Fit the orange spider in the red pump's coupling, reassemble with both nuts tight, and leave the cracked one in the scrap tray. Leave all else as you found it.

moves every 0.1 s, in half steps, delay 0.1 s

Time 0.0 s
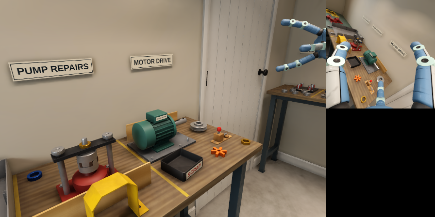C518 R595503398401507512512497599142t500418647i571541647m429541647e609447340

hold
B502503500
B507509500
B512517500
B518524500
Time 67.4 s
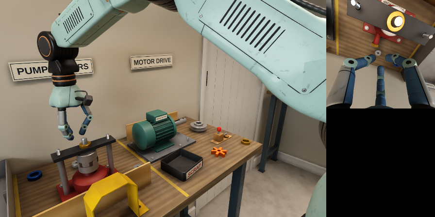C518 R432561380500600501411500454026t500479647i519510647m482510647e504470339

R554456442499534498500
R544478452499532498500
R530504467499528498500
R517522482499518498500
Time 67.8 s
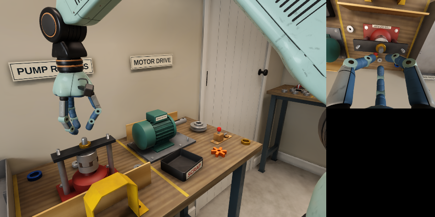C518 R444552368499600501403500477026t500479647i519510647m482510647e515456331

R504530495t500506500i495497500m505497500
R500532500
R498526501t500506500i495497500m505497500
R500514500t500506500i495497500m505497500
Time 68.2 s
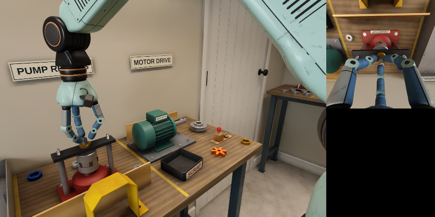C518 R446558365500600501401500485019t500483647i516509647m485509647e515456330

Rt500504499i495498498m505497498
R500500500t500511494i485492491m515492491
Rt500518489i476487483m524486483
Rt500521487i473485480m527484479
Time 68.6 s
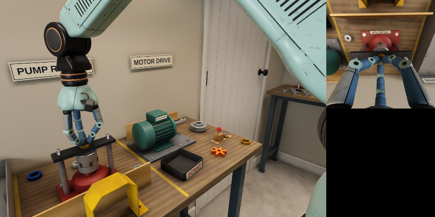C518 R446560365500600501401500485010t500487646i512507646m488507647e515457331

Ri474485480
Ri474485480m527485479
hold
R500496500
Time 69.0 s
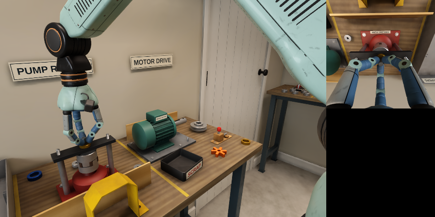C518 R446560365500600501401500485008t500489646i511506646m489506646e515457331

R500486500
R500474500
R500468500
R500466500t500522486i471484477m529484476
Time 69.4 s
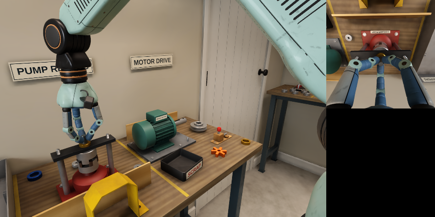C518 R446557365500600501401500485008t500489646i511506646m489506646e515456330

R500464500t500523485i470484476m530483475
R500464503500502500500
R496470521500506500500
R494486542500510500500
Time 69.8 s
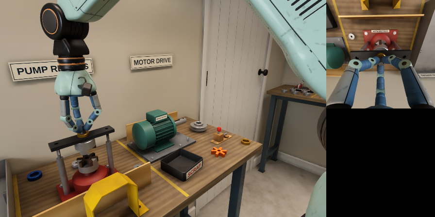C518 R446550366500600501401500485008t500489645i511506646m489506646e518454329

R489510568500512500500
R486530588500512500500
R484542595500512500500
R484548592500512500500
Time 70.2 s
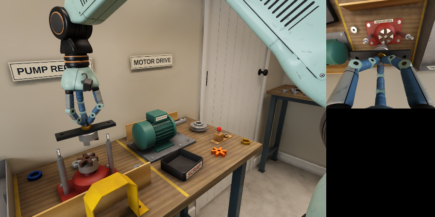C518 R444551379500600500400500494008t500489645i511506646m489506646e513460336

R485556586501514502500
R488564577501514502500
R493572550501512502500
R495574524503512500500
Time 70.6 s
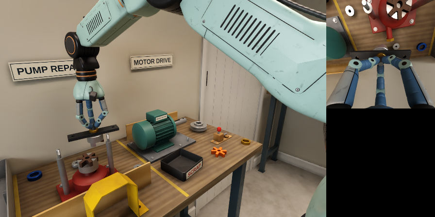C518 R440564398500600500400500504008t500489645i511506646m489506646e506475348

R498562507503508500500
R500544500500504500500
R502528499
R500520500
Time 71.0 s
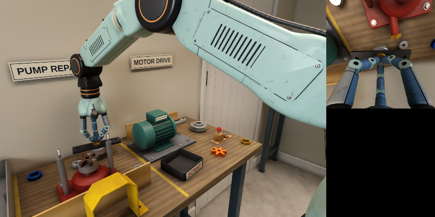C518 R440578402501600500400501510008t500489645i511506646m489506646e503483352

R500508500
hold
hold
hold
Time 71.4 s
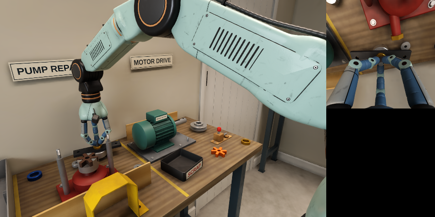C518 R440581402500600500400500510008t500489645i511506646m489506646e502484352

R499502498t500512494i484491490m517491490
Rt500500501i499500500m501500500
Rt500498500i502501500m498501500
R500502500t500496500i503502500m497502500
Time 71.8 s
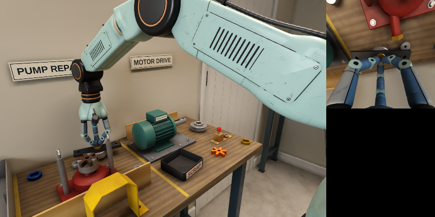C518 R440581402500600500400500510009t500488646i512506646m489506646e502484352

Rt500495499i504503499m495503499
Rt500494500i505503500m495503500
Ri503502500m497502500
Ri502501501
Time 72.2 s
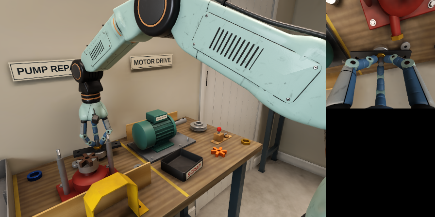C518 R440581402500600500400500510018t500483646i515508646m485508646e502484352

R500488500
R500470500
R500446500t500487500i511507500m489507500
R500428497500496500500t500480500i517510500m483510500
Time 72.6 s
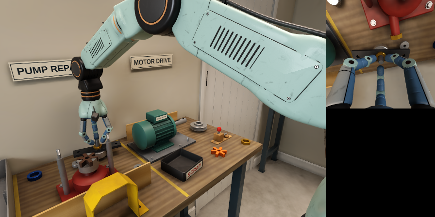C518 R440578402500600500400500510024t500480646i518510647m483510646e503483352

R502418483500492500500i515509500
R507422457500488500500t500491500
R511434432500488500500m496502500
R515448414500488500500
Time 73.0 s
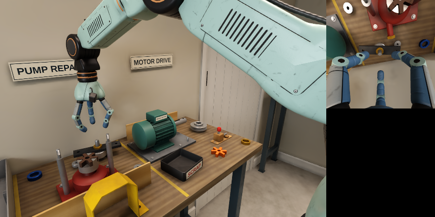C518 R441561397500600500400500504061t500461646i533519647m467519646e507473347

R518462404499488498500
R518472401499490498500
R515496411499488498500
R510532424499486498500
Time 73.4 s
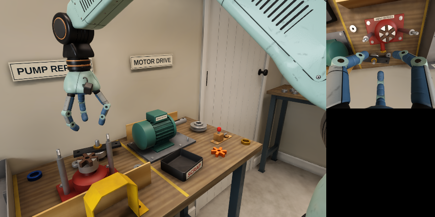C518 R444552377500600501400500496063t500460646i534520647m466520646e514459335

R507560450500488500500
R503572478500490500500
R502566496
R500548503498496501500
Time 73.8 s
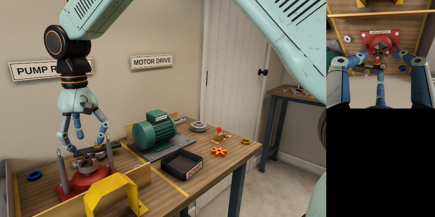C518 R446563365500600501401500486063t500460646i534520647m466520646e513458331

R498528501498498501500
R500512500
R500502500
hold
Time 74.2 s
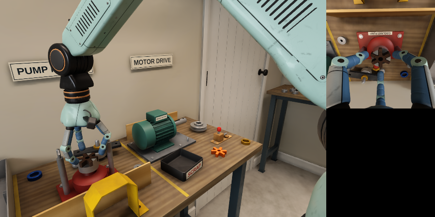C518 R446570365500600500401500485063t500460646i534520647m466520646e511460333

hold
hold
R500508500500496500500
R500518500500492500500t500504500i495497500m504498500
R500522500
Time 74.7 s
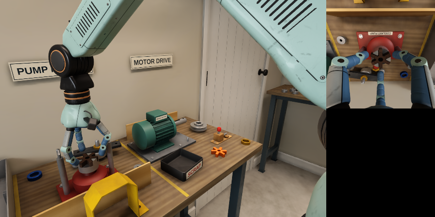C518 R446571365500600500401500483063t500460646i534520647m466520646e511460333

R501520502t500504500
R501512502t500504500i495497500m504498500
R500504500t500504500i499500500m504498500
Rt500500501i498499499m500499500
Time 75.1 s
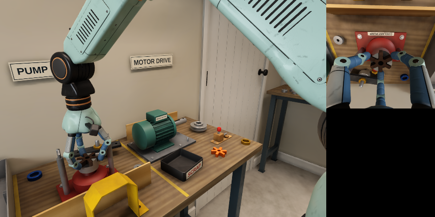C518 R446575365500600500402500481054t500465647i530517647m470518647e509462334

Rt500505499i492495497m506496498
Rt500510497i485491495m513493496
Rt500514496i482490494m517491494
R500496500t500513496
R500482500
R500464500
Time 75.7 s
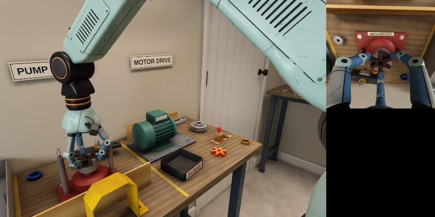C518 R446574365500600500402500481051t500467646i529517646m471517646e510462334

R500448500
R503436500500498500500
R514424502505496504500
R532422506510496510500
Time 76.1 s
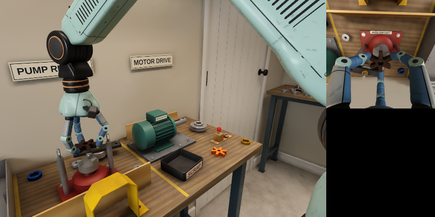C518 R446564365500600500402500481051t500467646i529517646m471517646e514458332

R562448513517498520500
R591484521525498526500
R601510524527496529500
R603522523526496528500
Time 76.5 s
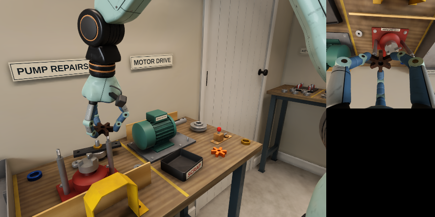C518 R461553369483597516404487477051t500467646i529517646m471517646e531445324

R599528521519498518500
R597532522512498509500
R597536525503498500500
R592540526496498491500
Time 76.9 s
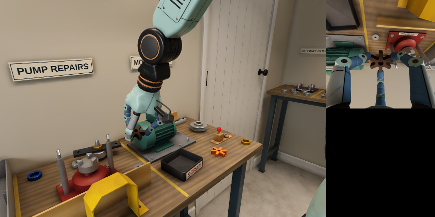C518 R483560374470592526407478472051t500467646i529517646m471517646e546439319

R589542525486498481500
R587546525479498473500
R588550526477498470500
R582550526475496471500
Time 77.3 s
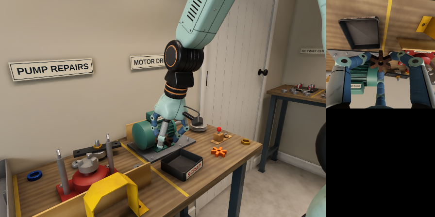C518 R500568378481597517405486473051t500467646i529517646m471517646e547440324

R569554521478496474500
R548554514484498479500
R525546506
R508534501499500496500
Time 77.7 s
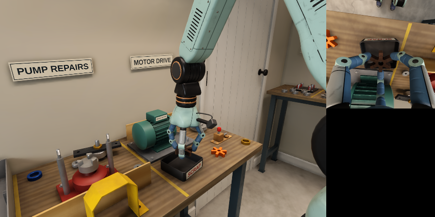C518 R517581382499600500404499472051t500467646i529517646m471517646e542446337

R502518499
hold
hold
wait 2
R502510499500496500500
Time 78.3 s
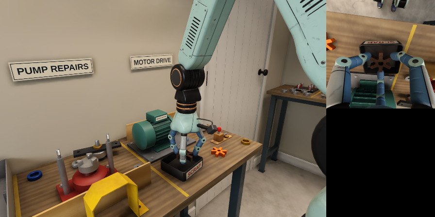C518 R517584382500600500404500472051t500467646i529517646m471517646e540448340

R502522496500494500500
R500530497
R500530500
R500526500i484490494m517492494
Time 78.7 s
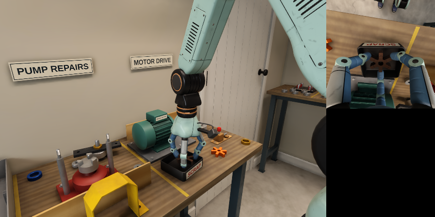C518 R517588381500600500405500469051t500467646i529517646m471517646e538450343

R500520500
R500512500
hold
hold
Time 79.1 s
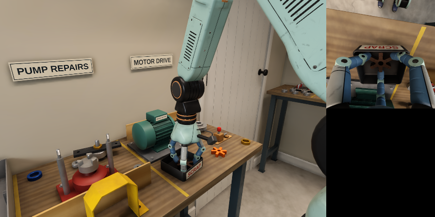C518 R517593382500600500405500469051t500467646i529517646m471517646e537453346

hold
Rt500506498i492495498m508496498
Rt500499500i499500500m501500500
Rt500498500i502501500m498501500
Rt500498500m498501500
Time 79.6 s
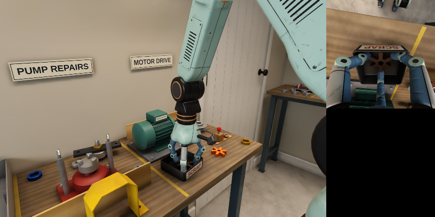C518 R517593382500600500405500469053t500465647i530517647m470518646e537453346

hold
hold
R500490500i501500500
R500470500
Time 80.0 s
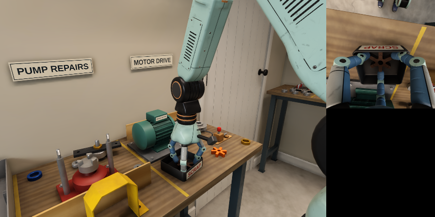C518 R517592381500600500405500469056t500464647i531518646m469518646e537453346

R507452502500502500500t500497500i503502500m497501500
R517444510500508500500
R537452525500514500500
R564472544500518500500
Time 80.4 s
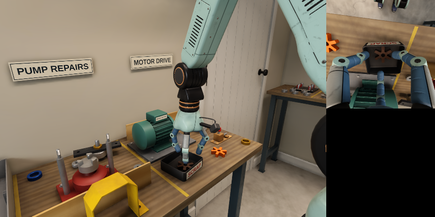C518 R520582383500600501404500473061t500461647i534519646m467519646e541448340

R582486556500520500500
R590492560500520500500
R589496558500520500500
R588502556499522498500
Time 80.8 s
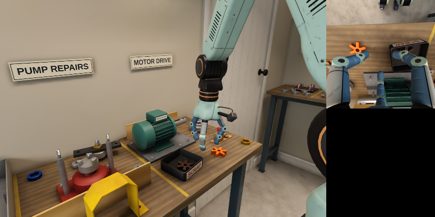C518 R538579395499600500401499488062t500461647i534519646m466519646e549447342

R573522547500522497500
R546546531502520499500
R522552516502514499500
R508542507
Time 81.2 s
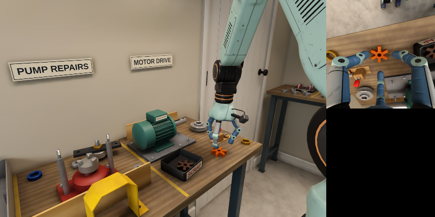C518 R551585403499600500400499504062t500461647i534519646m466519646e554452351

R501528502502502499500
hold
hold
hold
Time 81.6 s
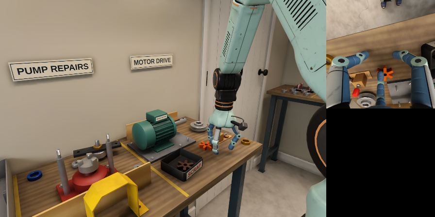C518 R552590404500600500400500506062t500461647i534519646m466519646e554455356

hold
hold
R486500508
R474500515
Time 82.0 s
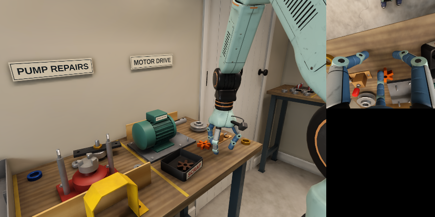C518 R551590404500600500400500506062t500461647i534519646m466519646e554455356

R472502516
R478502511
R489502506
R496500501
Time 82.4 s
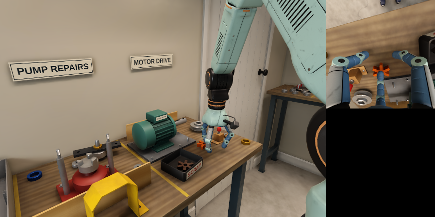C518 R546590407500600500400500506062t500461647i534520646m466519646e551456357

hold
R500500500
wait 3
R498500504
R494500509
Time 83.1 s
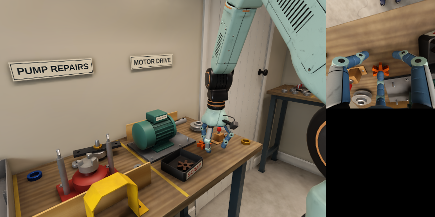C518 R546591407500600500400500506062t500461647i534519646m466519646e551457357

R493502510498500501500
R494502509
R498504507
R500508503
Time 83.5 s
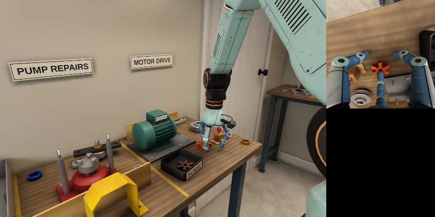C518 R545591409500600500400500506062t500461647i534519646m466519646e551458358

R500510500
R500510500
R500510500
R500498500m499501501
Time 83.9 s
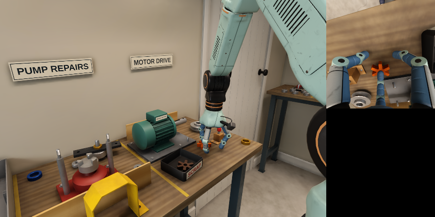C518 R545593409499600500400499506062t500461647i534519646m467519646e550459360

Rm498502501
R500500500
Rm499500500
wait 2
R504502489
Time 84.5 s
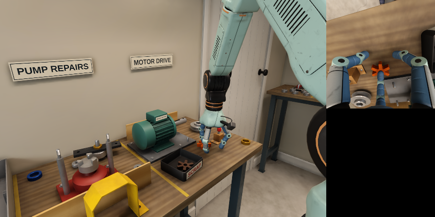C518 R545592409499600500400499506063t500461647i534519646m466519646e550459360

R509502476500500497500
R511500469
R511500469
R513502470
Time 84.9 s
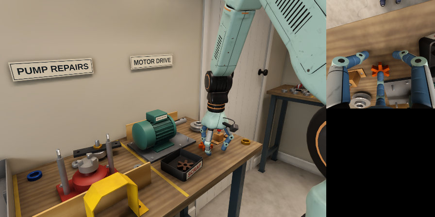C518 R546592406500600500400500505063t500461647i534520646m465520646e551457358

R511500472
R509494473m501500500
R507490480
R500486500
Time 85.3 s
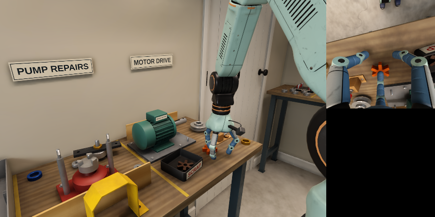C518 R549592399501600500400501506063t500461647i534520646m465520646e552454354

R492486519498498501500
R482492536498496501500
R477498545500496500500
R481504537
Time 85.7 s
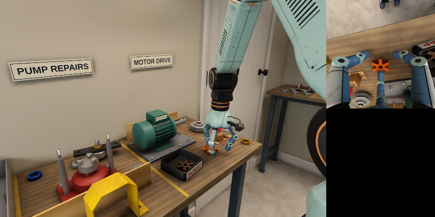C518 R547589402500600500400500504063t500461647i534520646m466520646e551454354

R489508521500498500500
R496506511
hold
hold
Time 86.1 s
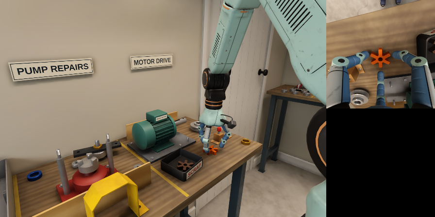C518 R544590408500600500400500503063t500461647i534520646m466520646e550457358

hold
hold
R500510500500498500500
R500518503t500505500i496498500m504498500
R500522503500498500500
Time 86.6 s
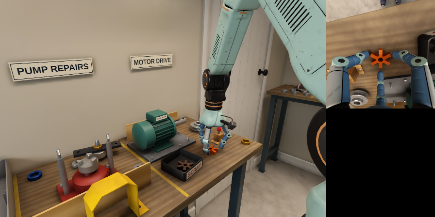C518 R544591408500600500400500502063t500461647i534520646m466520646e550458358

R500518500t500505500i496498500m504498500
R500512500t500505500i496498500m504498500
R500504500t500501500i499500500m500499500
Rt500505498i493496498m506496498
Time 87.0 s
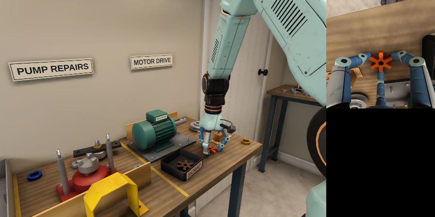C518 R544595408500600500400500501054t500466647i531518647m469518647e550460361

Rt500510497i487492496m513492496
Rt500513496i483490494m518490494
hold
R500496500m516491494
R500478500
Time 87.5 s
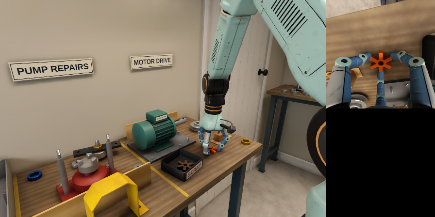C518 R544595408500600500400500501051t500467646i530517646m471517646e550460361

R497456500
R484436492505498504500
R467426483510496507500
R443432471514496512500
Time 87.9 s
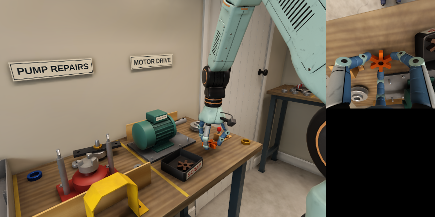C518 R543586408499600501400499500051t500467646i530517646m471517646e550455354

R424444462520496517500
R414452460524496519500
R411456459524496519500
R411458459522496519500
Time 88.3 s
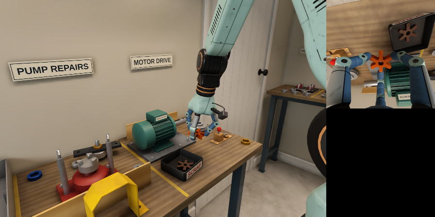C518 R527573401488598516401488497051t500467646i530517646m471517646e549445337

R410458458520496517500
R410460458516498515500
R407462457511498512500
R409464459506496505500
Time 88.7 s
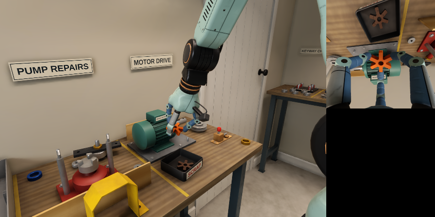C518 R510565393477593530403479492051t500467646i530517646m471517646e550440324

R406464458503496500500
R406466458495496496500
R403470458490496493500
R404472460484496489500
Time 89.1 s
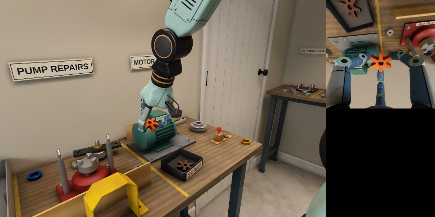C518 R487556383475591532403478488051t500467646i530517646m471517646e548439319

R404474460481496484500
R401474459476496481500
R401478459474496479500
R401488459473496481500
